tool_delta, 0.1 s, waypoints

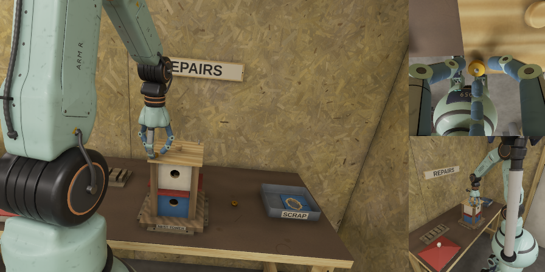R -129 335 678, 0 100 0, 83 0 -56, 36, tips 0 -26 146, 23 13 147, -22 14 146. Base. Camera 610, 3 37 93, 100 -9 0

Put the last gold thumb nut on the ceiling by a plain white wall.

R512510476500500500501t500499500i500500500m500500500 B500500500
